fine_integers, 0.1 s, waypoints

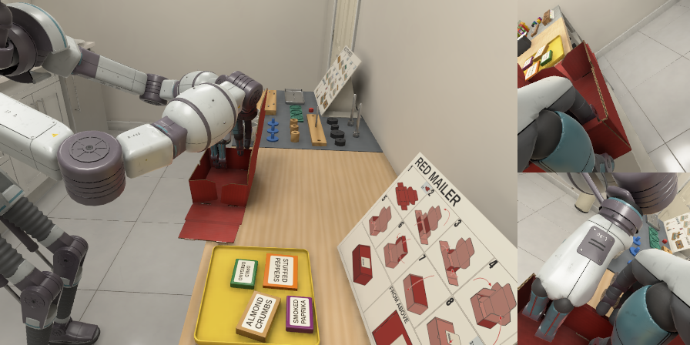R 757 100 959, 1 2 -100, 5 100 2, 29, tips 22 33 153, 30 85 155, 6 80 153. L 681 130 885, 1 -1 -100, 2 100 -1, 4, tips 20 -47 152, 29 -71 153, 6 -72 154. Base. Camera 847 -1011 1460, -3 88 -47, 100 4 3
75749,9982,95938,845,31296,317,2947,2151,3271,15316,2993,8494,15481,618,8023,15262,68137,12977,88463,282,31299,-119,391,2040,-4737,15209,2912,-7092,15335,575,-7245,15429,0,0,0

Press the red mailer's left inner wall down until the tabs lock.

75799,9732,94241,867,31440,-108,3264,2170,3278,15318,2995,8414,15528,620,8840,15756,68291,13008,88182,362,31263,-150,0,2138,-5985,14809,2921,-6094,14937,583,-6550,15078,-40,-19,4
